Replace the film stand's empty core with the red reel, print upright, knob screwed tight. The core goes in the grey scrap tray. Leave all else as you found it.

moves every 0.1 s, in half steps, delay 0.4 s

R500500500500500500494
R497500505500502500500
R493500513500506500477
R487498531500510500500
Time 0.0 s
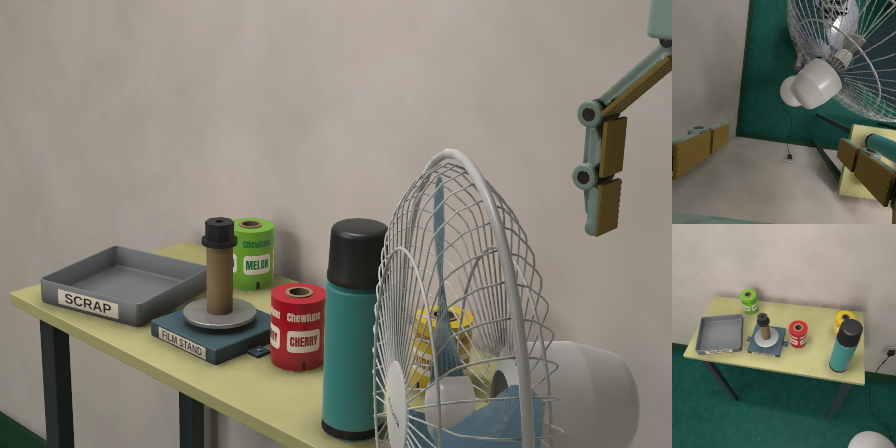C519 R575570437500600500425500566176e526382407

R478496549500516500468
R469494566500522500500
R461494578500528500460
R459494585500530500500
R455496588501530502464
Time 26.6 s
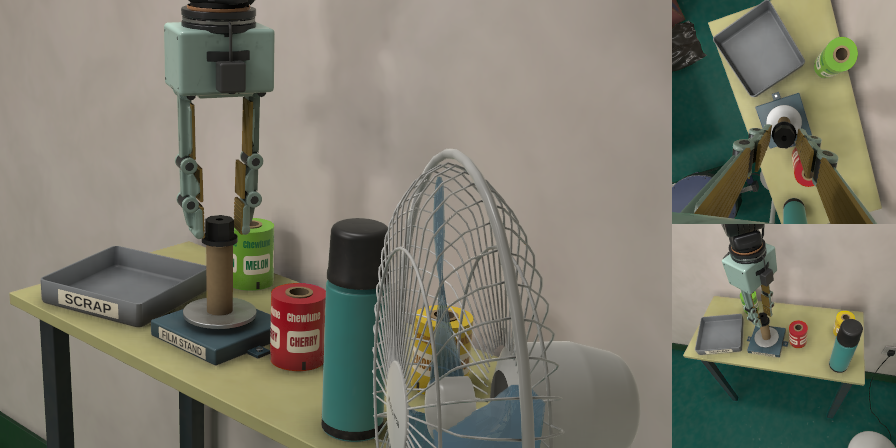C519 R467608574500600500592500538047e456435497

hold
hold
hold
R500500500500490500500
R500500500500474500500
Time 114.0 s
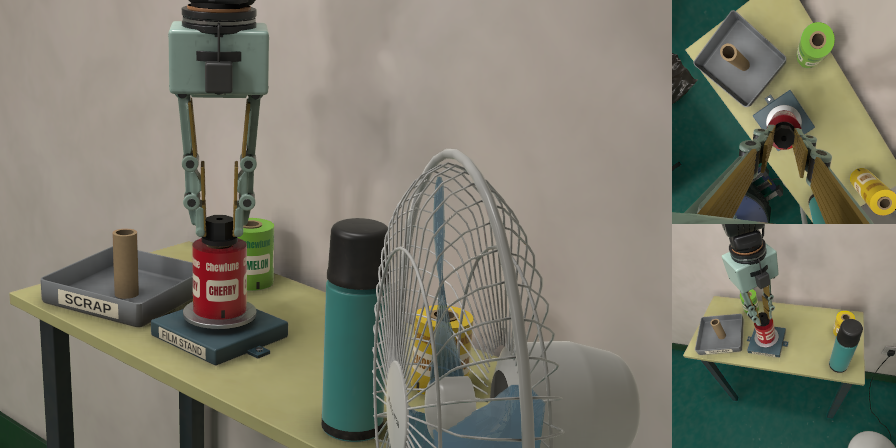C519 R467608574500600500599500510037e456435497

R500500500500488500500
R500500500500472500500
R500500500500450500500
R500500500500432500500
R500500500500422500500
R500500500500420500500
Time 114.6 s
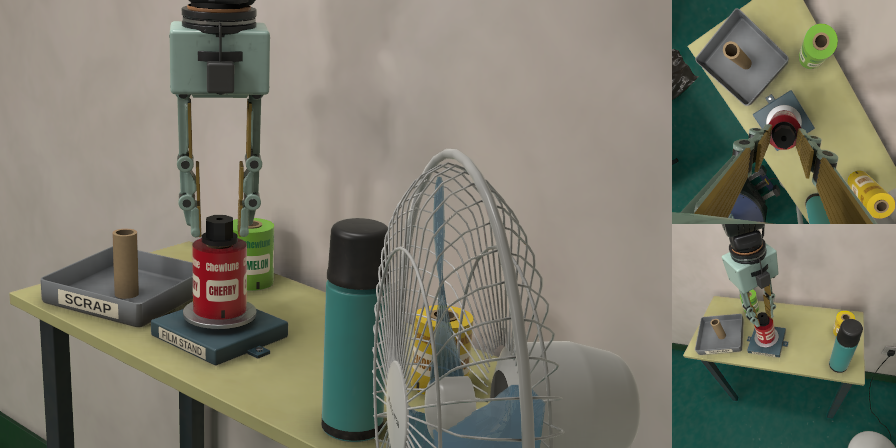C519 R467608574500600500599500517046e456435497

R500500500500420500500
R500500500500420500500
R500500500500420500500
R500500500500420500500
R500500500500420500500
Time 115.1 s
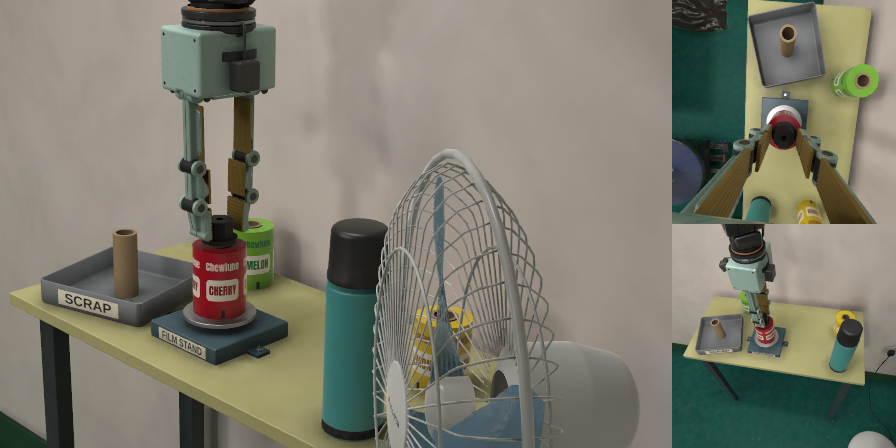C519 R467608574500600500567500575046e456435497

R500500500500420500500
R500500500500422500500
R500500500500422500500
R500500500500420500500
R500500500500420500500
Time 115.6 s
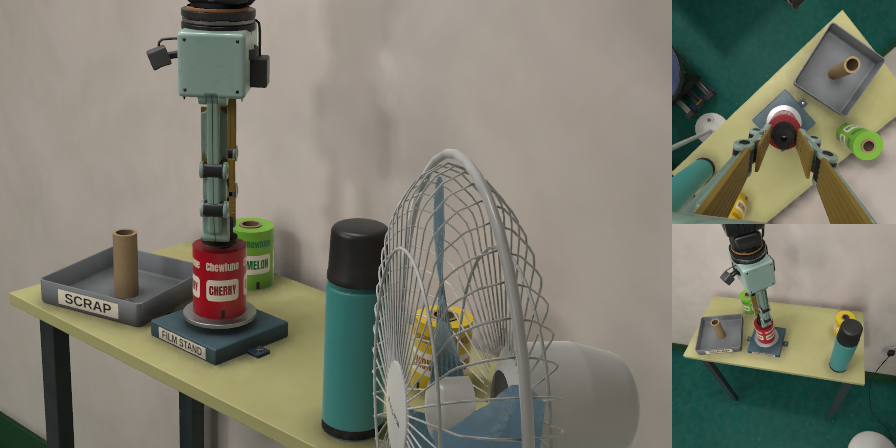C519 R467608574500600500496500600046e456434497

R500500500500420500500
R500500500500420500500
R500500500500420500500
R500500500500420500500
R500500500500420500500
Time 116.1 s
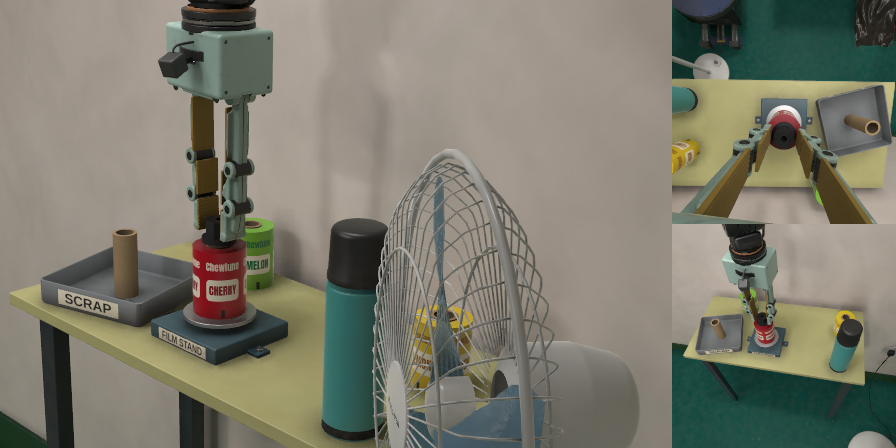C519 R467608574500600500429500570046e456434497

R500500500499420498500
R500500500499420498500
R500500500500420500500
R500500500500420500500
R500500500500420500500
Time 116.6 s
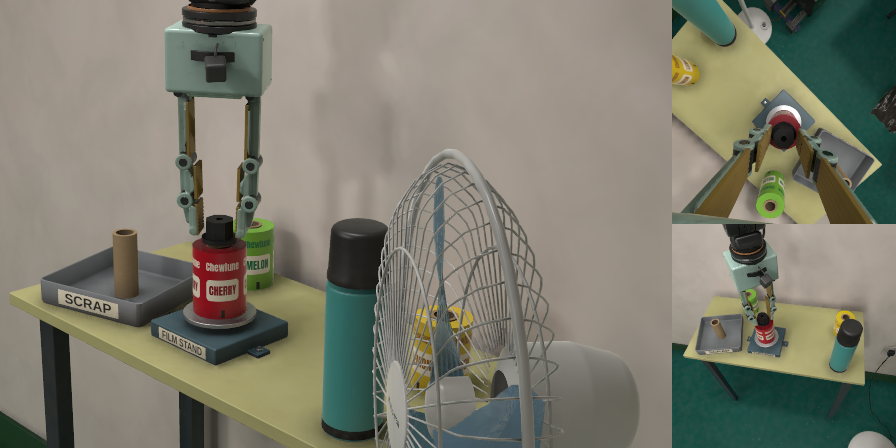C519 R467608574500600500400500501046e456434497

R498500501500422500500
R500500500500422500500
R500500500500420500500
R500500500500420500500
R500500500500420500500
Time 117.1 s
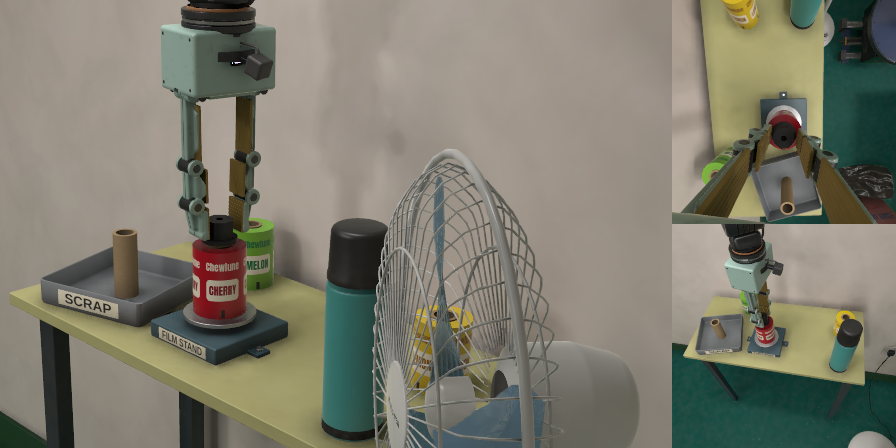C519 R467608574500600500427500432046e456435497

R500500500500420500500
R500500500500420500500
R500500500500420500500
R500500500500420500500
R500500500500422500500
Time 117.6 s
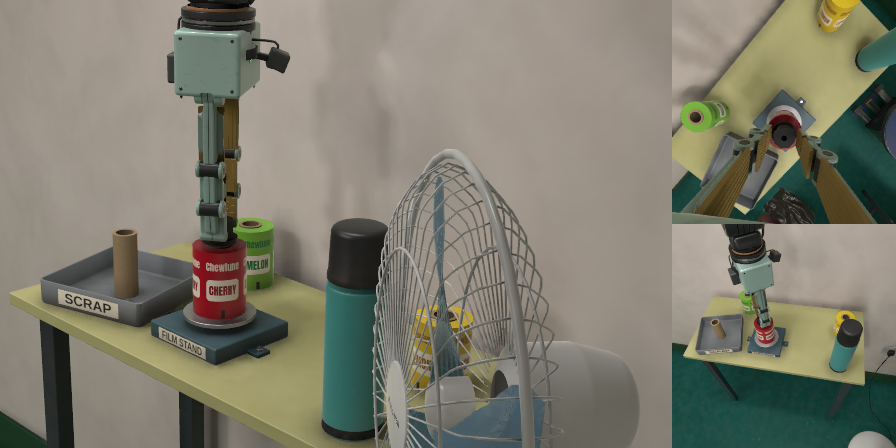C519 R467608574500600500494500400046e456435497

R500500500500422500500
R500500500500440500500
hold
R500500500500496500500
R500500500500500500483
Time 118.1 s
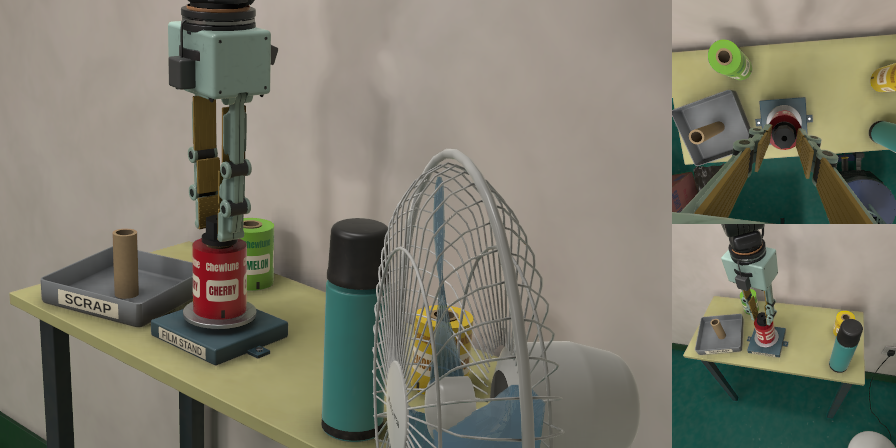C519 R467608574500600500565500424046e456435497

hold
hold
hold
R500500500
hold
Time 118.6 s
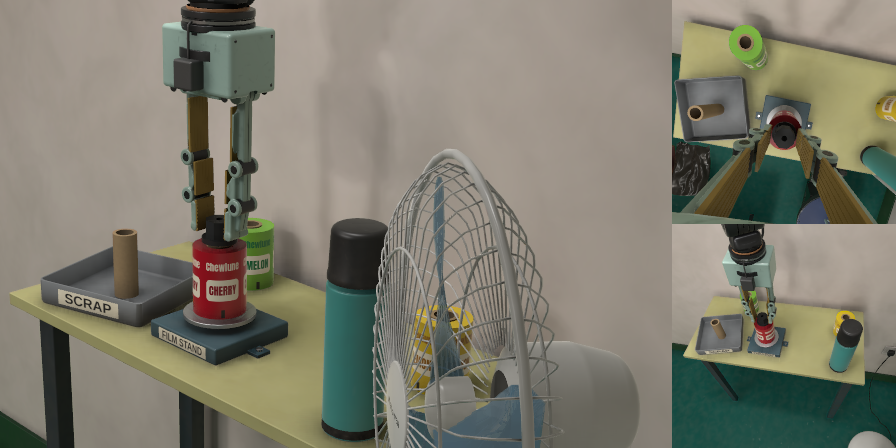C519 R467608574500600500578500438044e456435497

hold
R500500500500510500500
R500500500500526500500
R500500500500548500500
R500500500500568500500
R500500500500578500500
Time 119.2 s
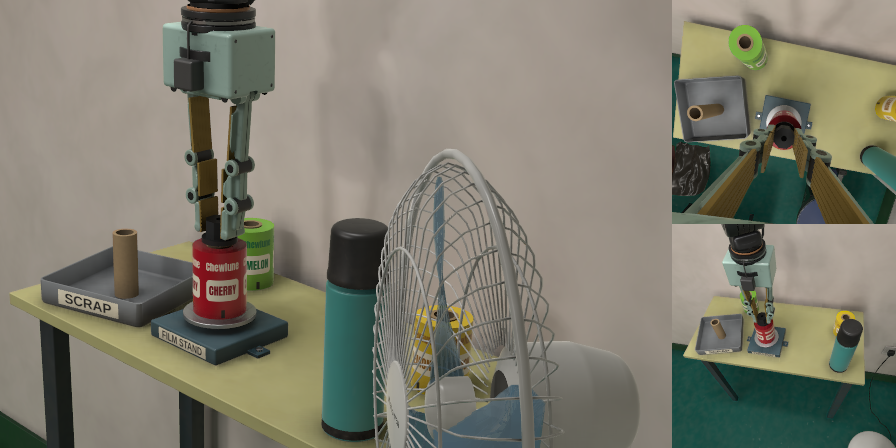C519 R467608574500600500578500437033e456435497

R500500500500580500500
R500500500500578500500
R500500500500578500500
R500500500500580500500
R500500500500580500500
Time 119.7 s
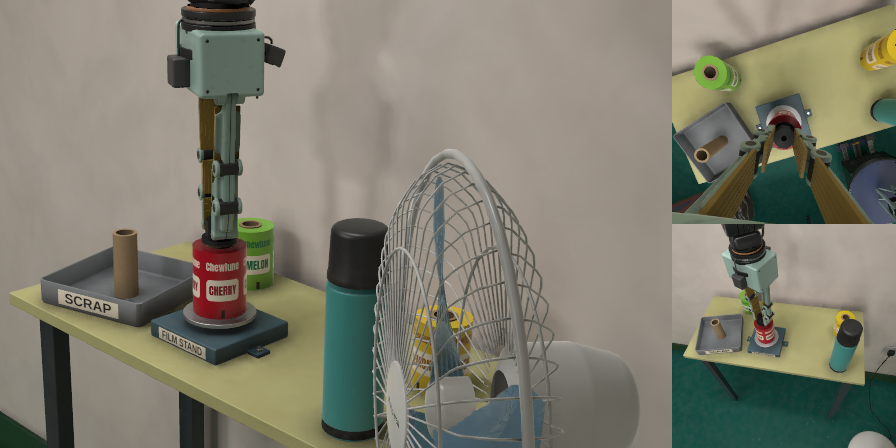C519 R467608574500600500532500405033e456435497

R500500500500580500500
R500500500500580500500
R500500500500580500500
R500500500500580500500
R500500500500580500500
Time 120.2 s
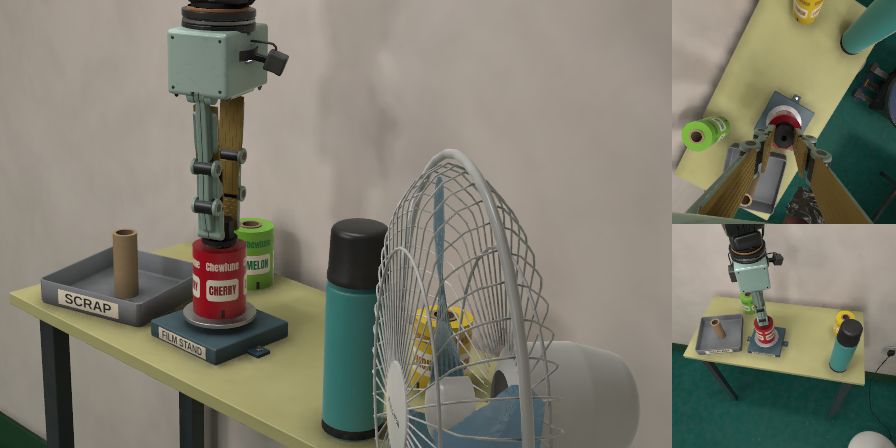C519 R467608574500600500458500409033e456435497

R500500500500580500500
R500500500500580500500
R500500500500580500500
R500500500500580500500
R500500500500580500500
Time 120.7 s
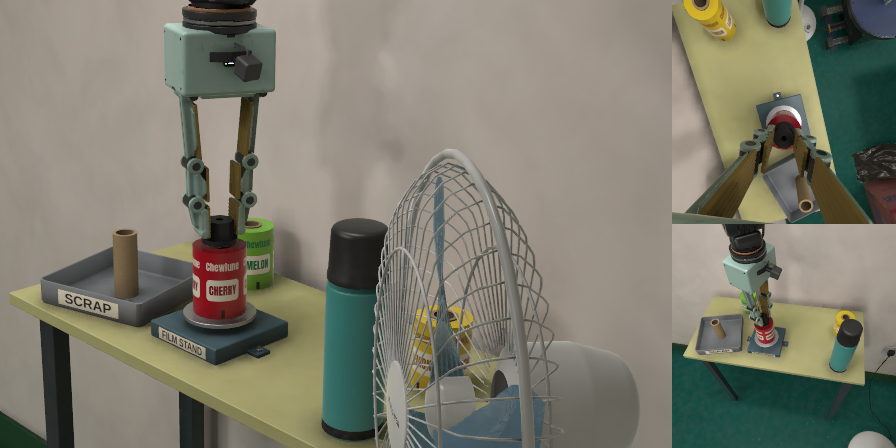C519 R467608574500600500407500463033e456435497

R500500500500580500500
R500500500500580500500
R500500500500580500500
R500500500500580500500
R500500500500580500500
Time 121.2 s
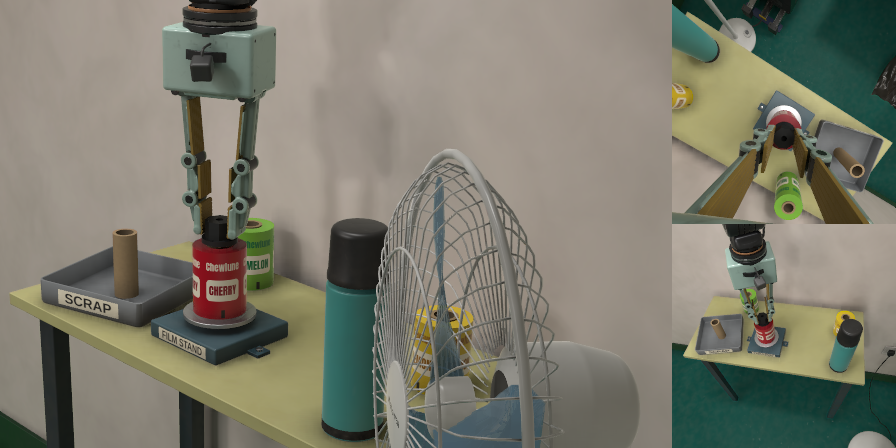C519 R467608574500600500407500538033e456435497

R500500500500580500500
R500500500500580500500
R500500500500580500500
R500500500500580500500
R500500500500580500500
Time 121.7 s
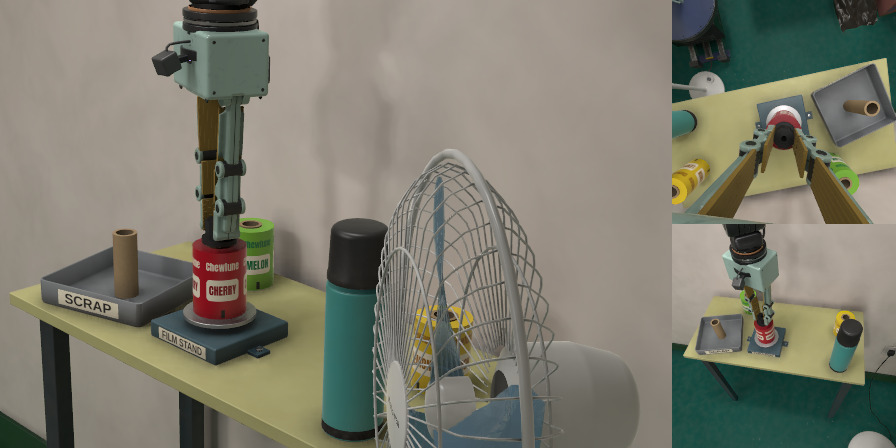C519 R467608574500600500459500591033e456435497

R500500500500580500500
R500500500500580500500
R500500500500580500500
R500500500500580500500
R500500500500580500500
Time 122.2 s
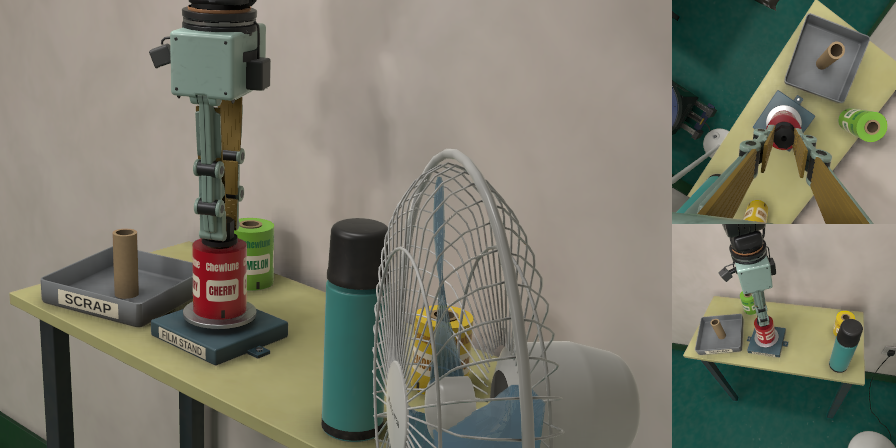C519 R467608574500600500534500594033e456435497

R500500500498580501500
R500500500498580501500
R500500500498562501500
R500500500498528501500
hold
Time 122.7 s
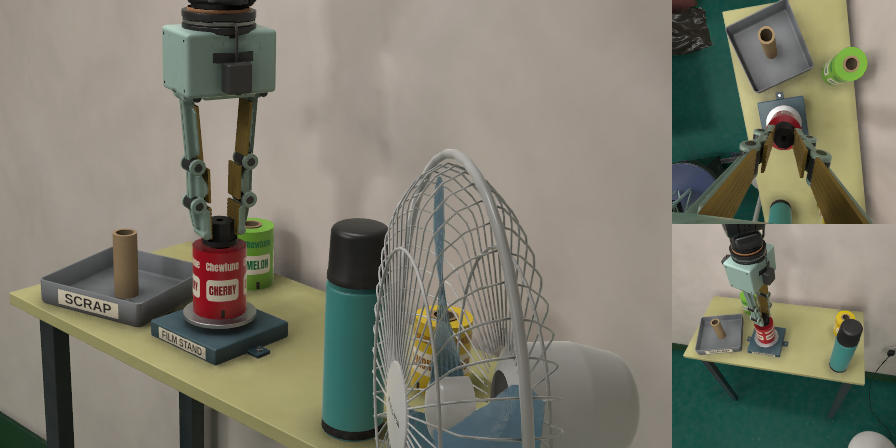C519 R467608574500600500589500545033e456435497

hold
R500500500498500501513
hold
hold
hold
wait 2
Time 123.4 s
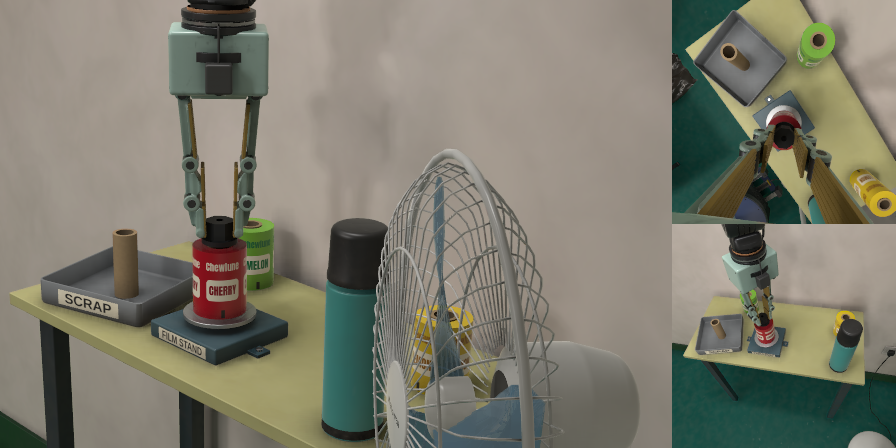C519 R467608574500600500599500511033e456435497

R500500500500498500500
R500500500500484500500
R500500500500466500500
R500500500500446500500
R500500500500428500500
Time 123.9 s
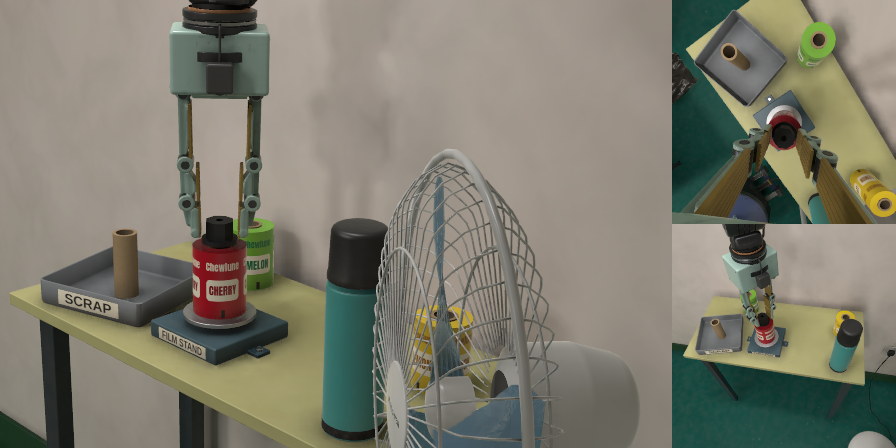C519 R467608574500600500599500511046e456435497

R500500500500420500500
R500500500500420500500
R500500500500420500500
R500500500500420500500
R500500500500420500500
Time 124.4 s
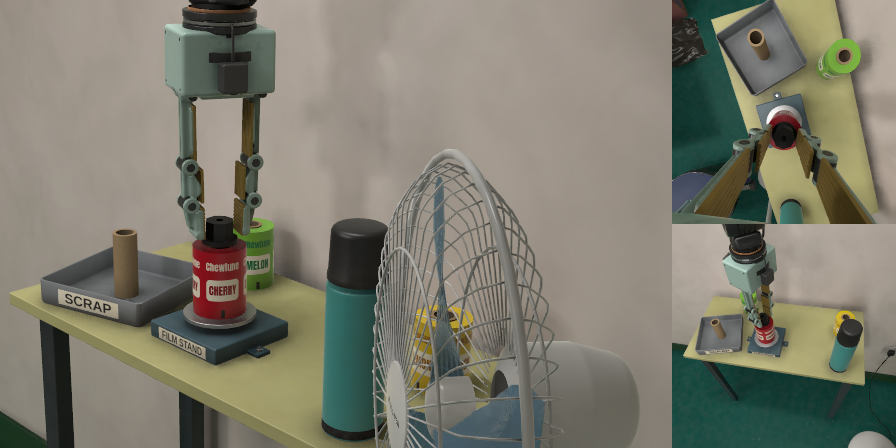C519 R467608574500600500587500549047e456435497

R500500500500420500500
R500500500500422500500
R500500500500422500500
R500500500500420500500
R500500500500420500500
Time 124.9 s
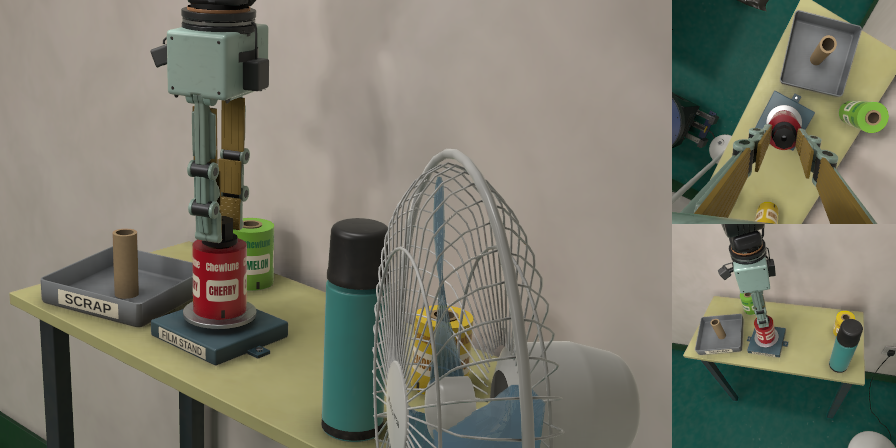C519 R467608574500600500529500596046e456435497

R500500500500420500500
R500500500500420500500
R500500500500420500500
R500500500500422500500
R500500500500420500500
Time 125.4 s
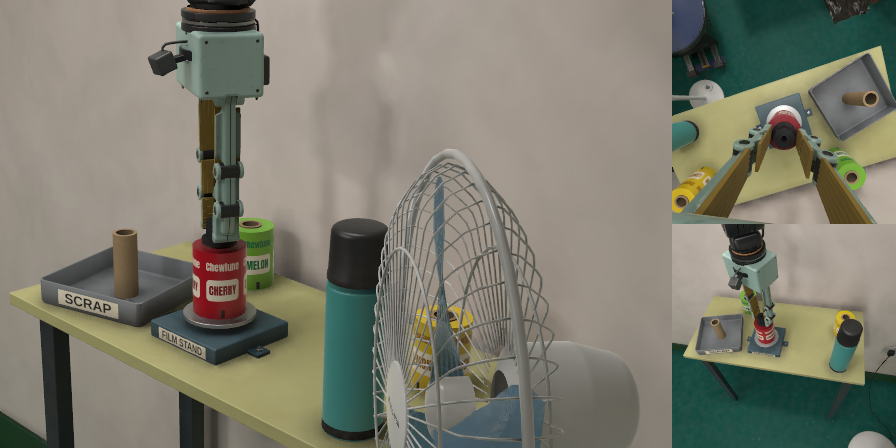C519 R467608574500600500455500590046e456435497

R500500500500420500500
R500500500500420500500
R500500500500420500500
R500500500500420500500
R500500500500420500500
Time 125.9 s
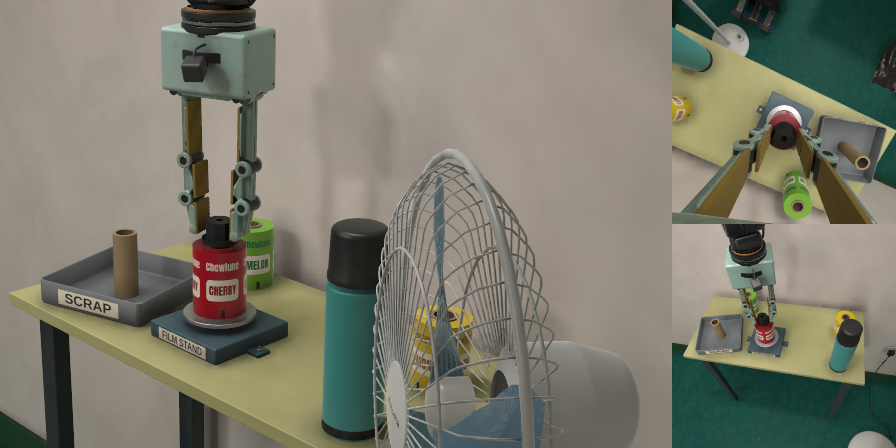C519 R467608574500600500406500534047e456435497

R500500500500420500500
R500500500500420500500
R500500500500422500500
R500500500500420500500
R500500500500420500500
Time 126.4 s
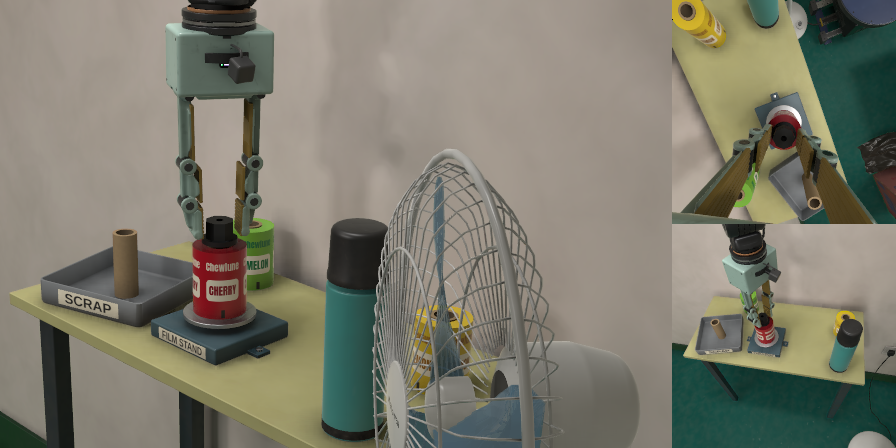C519 R467608574500600500409500459046e456435497

R500500500500422500500
R500500500500420500500
R500500500500420500500
R500500500500420500500
R500500500500420500500
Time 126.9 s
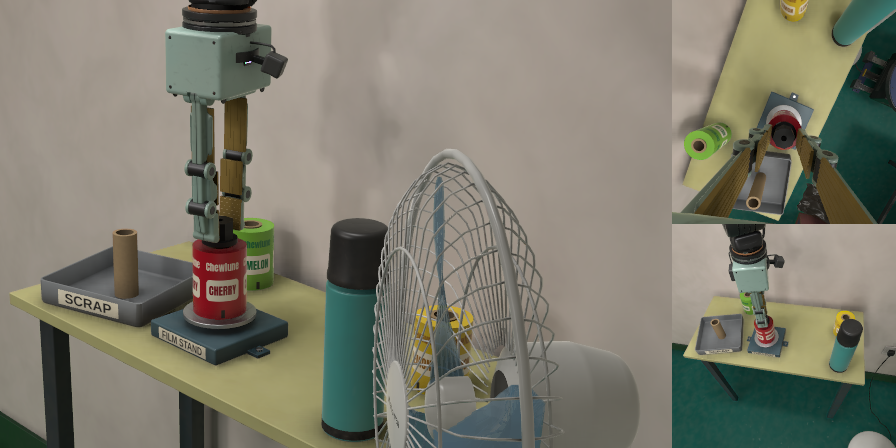C519 R467608574500600500469500405046e456435497

R500500500500420500500
R500500500500420500500
R500500500500424500500
R500500500500452500500
R500500500500484500500
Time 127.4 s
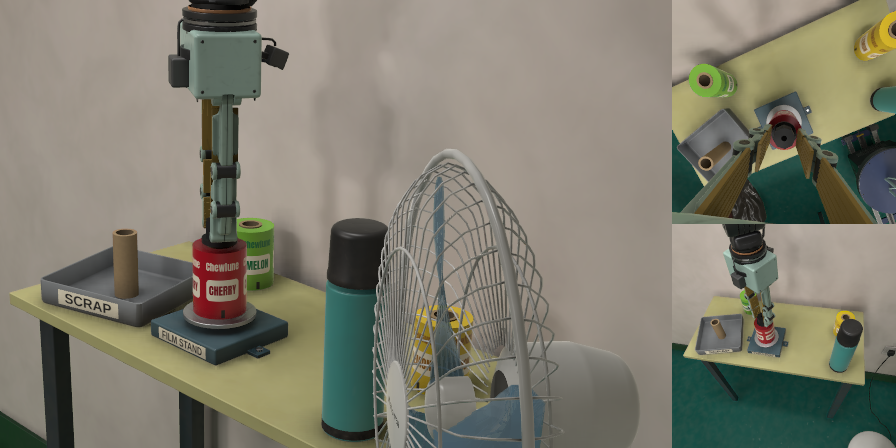C519 R467608574500600500536500407046e456435497

hold
R500500500500500500481
hold
hold
hold
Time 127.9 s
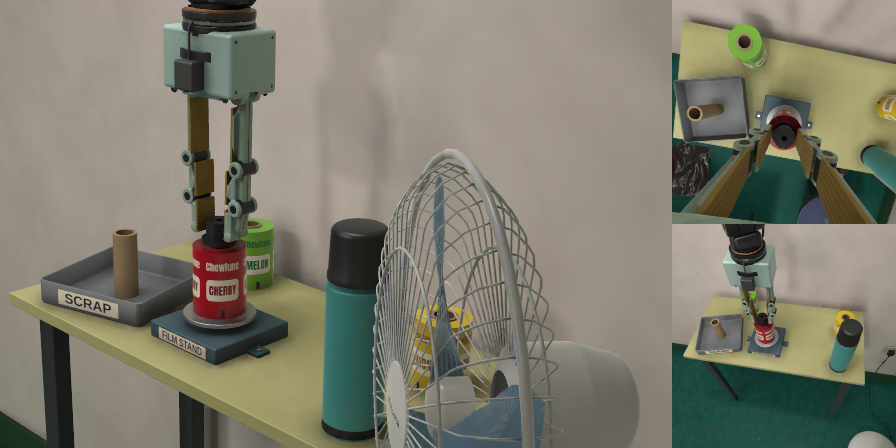C519 R467608574500600500578500438046e456435497

hold
hold
R500500500500502500500
R500500500500514500500
R500500500500532500500
R500500500500554500500
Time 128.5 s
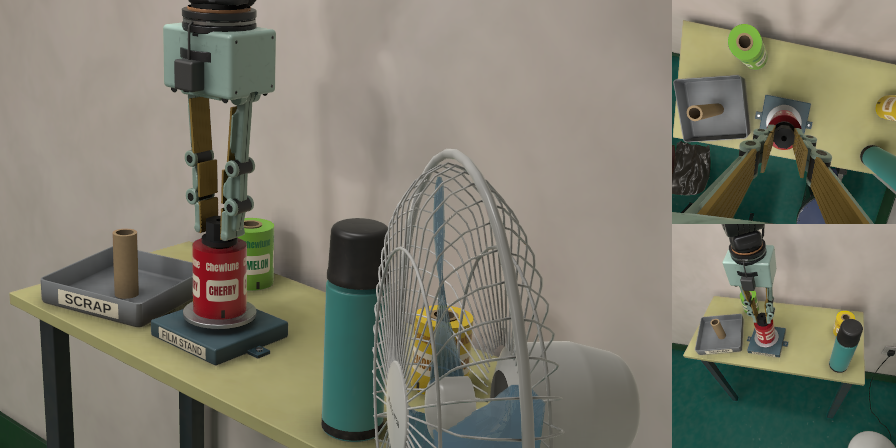C519 R467608574500600500578500438033e456435497

R500500500500570500500
R500500500500578500500
R500500500500578500500
R500500500500580500500
R500500500500580500500
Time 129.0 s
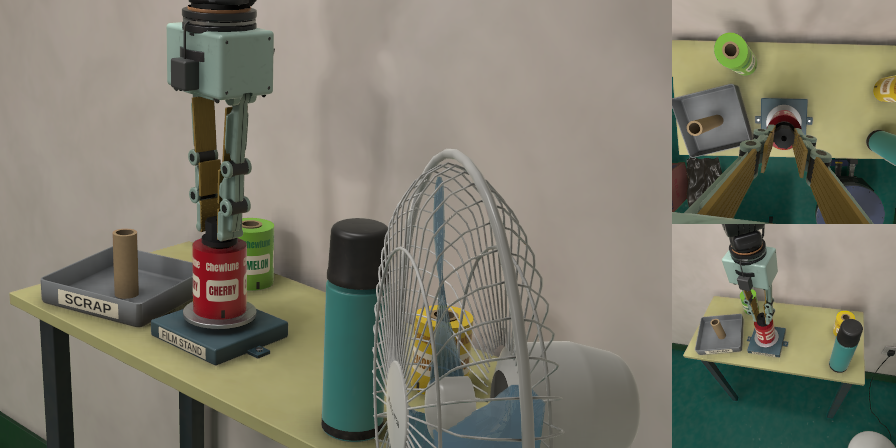C519 R467608574500600500561500421033e456435497

R500500500500580500500
R500500500500578500500
R500500500500578500500
R500500500500580500500
R500500500500580500500
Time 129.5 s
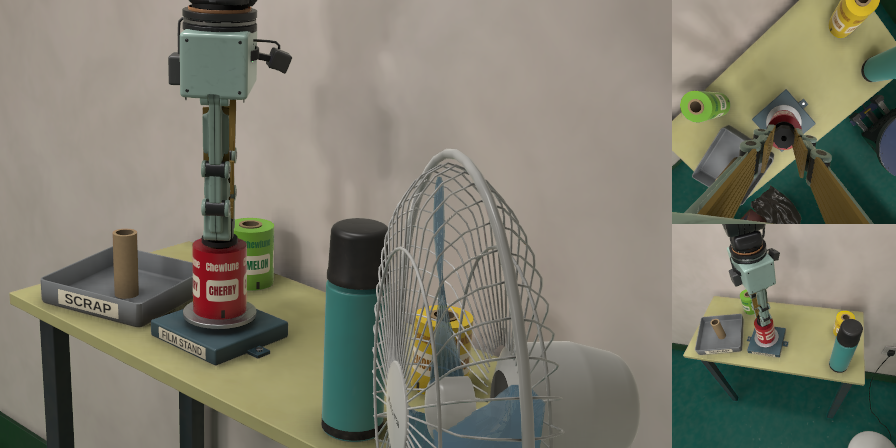C519 R467608574500600500483500401033e456435497

R500500500500578500500
R500500500499578498500
R500500500499580498500
R500500500500580500500
R500500500500580500500
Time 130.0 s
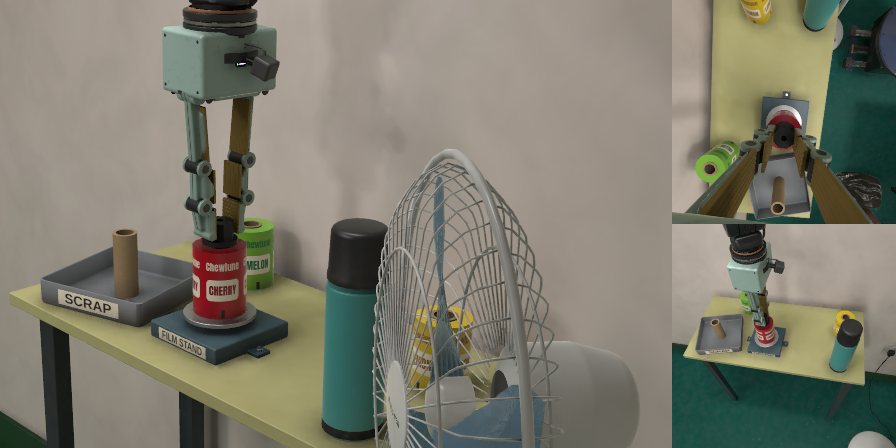C519 R467608574500600500425500434033e456435497

R500500500500578500500
R500500500500578500500
R500500500500580500500
R500500500500580500500
R500500500500580500500
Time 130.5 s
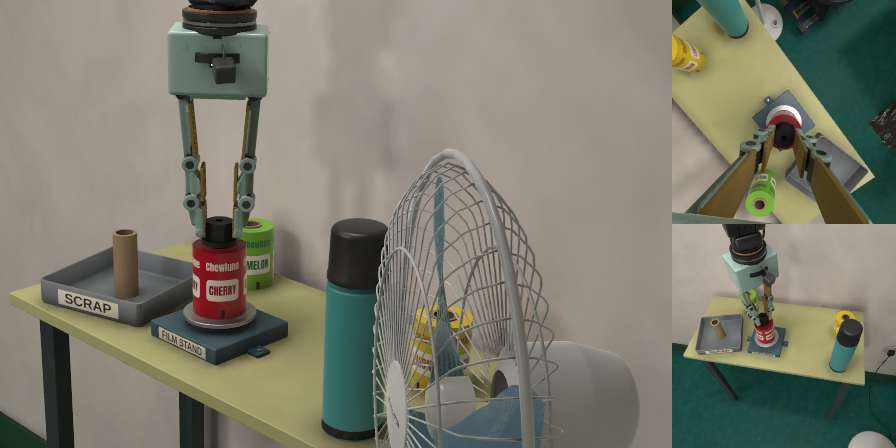C519 R467608574500600500400500503033e456435497

R500500500500574500500
R500500500500562500500
R500500500500554500500
R500500500500550500500
R500500500500550500500
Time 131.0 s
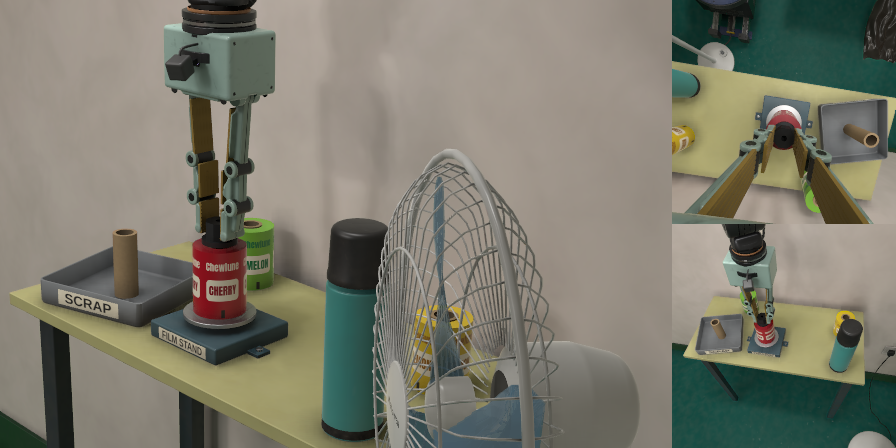C519 R467608574500600500429500571033e456435497

R500500500500550500500
R500500500500550500500
R500500500500548500500
R500500500500548500500
R500500500500550500500
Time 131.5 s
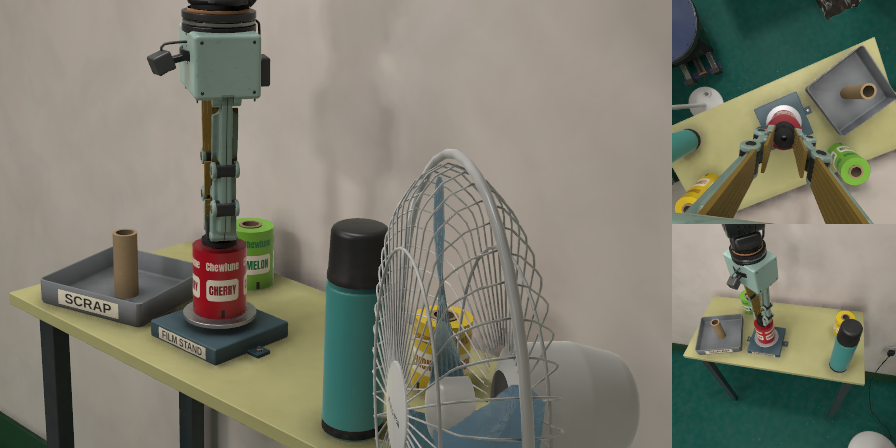C519 R467609574500600500475500597033e456435497

R500500500500550500500
R500500500500550500500
R500500500500550500500
R500500500500550500500
R500500500500548500500
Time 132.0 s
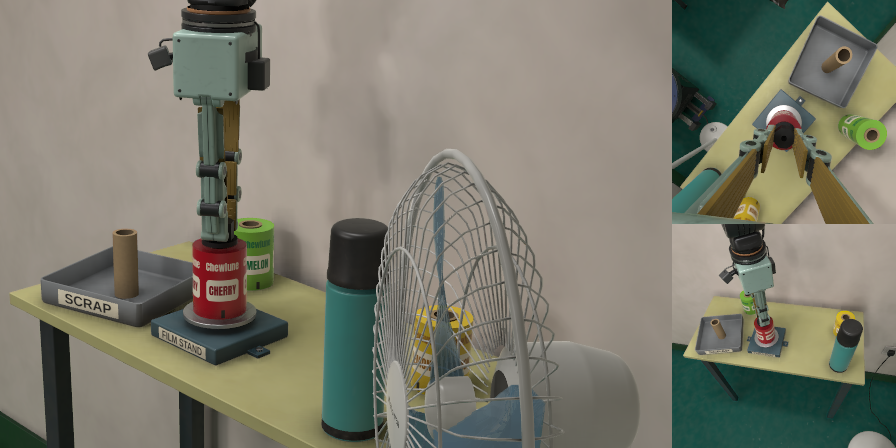C519 R467609574500600500522500598033e456435497

R500500500500548500500
R500500500500550500500
R500500500500550500500
R500500500500550500500
R500500500500550500500
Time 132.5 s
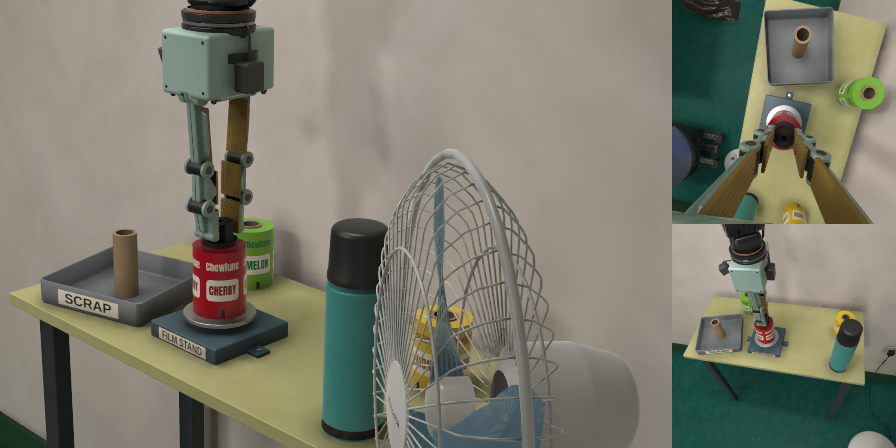C519 R467609574500600500564500577033e456435497

R500500500500550500500
R500500500500548500500
R500500500500542500500
R500500500500522500500
R500500500500506500500
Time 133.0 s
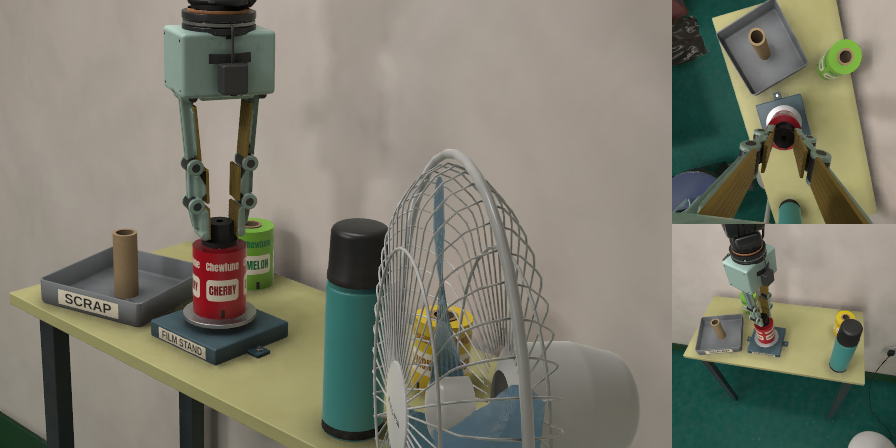C519 R467609574500600500592500538033e456435497

hold
hold
R500500500500500500513
hold
hold
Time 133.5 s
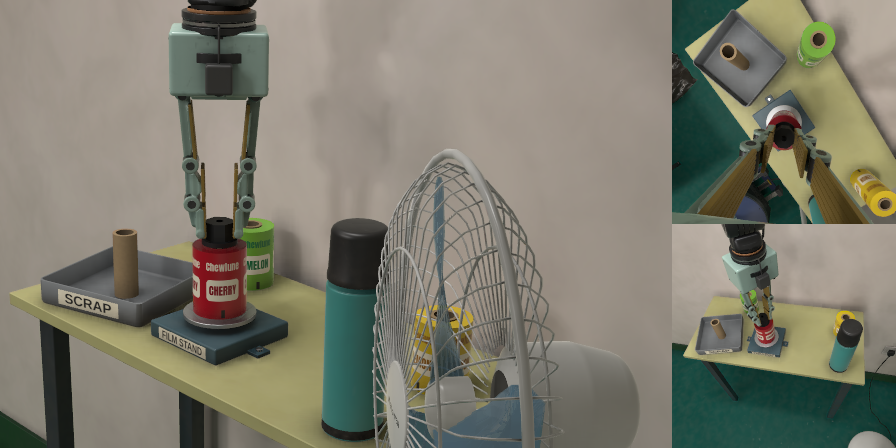C519 R467609574500600500599500511033e456435497

hold
R500500500500494500500
R500500500500480500500
R500500500500462500500
R500500500500440500500
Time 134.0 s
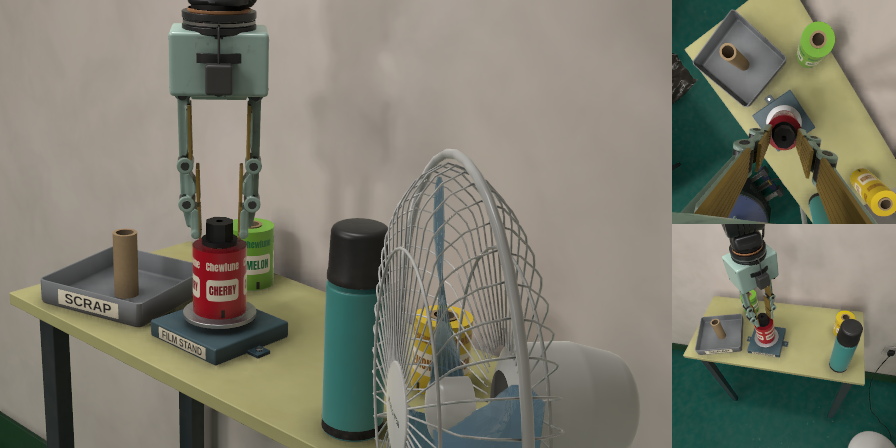C519 R467609574500600500599500511046e456435497

R500500500500424500500
R500500500500420500500
R500500500500420500500
R500500500500420500500
R500500500500418500500
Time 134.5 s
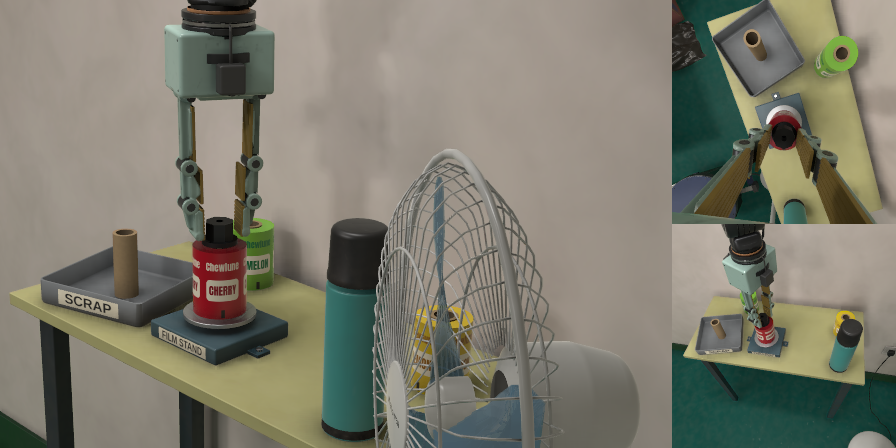C519 R467609574500600500589500545046e456435497

R500500500500418500500
R500500500500420500500
R500500500500420500500
R500500500500418500500
R500500500498420501500
